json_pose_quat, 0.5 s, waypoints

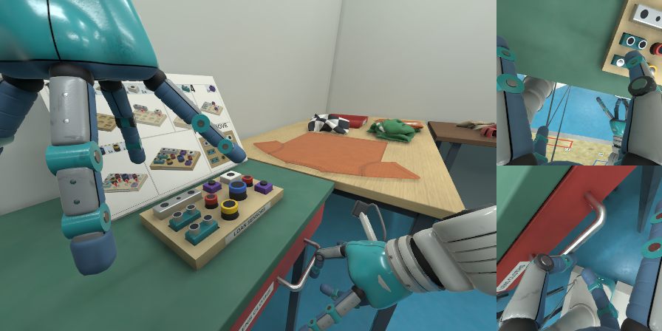R 394 -124 709, 40 54 -74, -46 -59 -67, 13, tips 0 -13 123, 96 0 109, 0 13 123, -96 0 109. L 306 99 940, 0 0 -100, 93 37 0, 126, tips 0 73 123, 94 0 111, 0 -73 123, -95 0 110. Base. Head 0 22. Camera 170 0 1010, 93 0 -38, 0 -100 0
{"right": {"position": [0.394, -0.124, 0.709], "rotation": [0.340, -0.885, 0.299, -0.109], "gripper": 0.013, "thumb": [0.000, -0.013, 0.123], "index": [0.096, 0.000, 0.109], "middle": [0.000, 0.013, 0.123], "ring": [-0.096, 0.000, 0.109]}, "left": {"position": [0.306, 0.099, 0.940], "rotation": [0.002, 0.563, 0.826, 0.000], "gripper": 0.126, "thumb": [0.000, 0.073, 0.123], "index": [0.094, 0.000, 0.111], "middle": [0.000, -0.073, 0.123], "ring": [-0.095, 0.000, 0.110]}, "base": [0.000, 0.000, 0.000], "head": [0.000, 0.386]}

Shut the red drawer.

{"right": {"position": [0.398, -0.118, 0.710], "rotation": [0.343, -0.884, 0.299, -0.109], "gripper": 0.021, "thumb": [0.000, -0.021, 0.126], "index": [0.097, 0.000, 0.109], "ring": [-0.096, 0.000, 0.108]}, "left": {"thumb": [0.000, 0.072, 0.124], "index": [0.096, 0.000, 0.109], "ring": [-0.096, 0.000, 0.109]}, "head": [0.000, 0.389]}
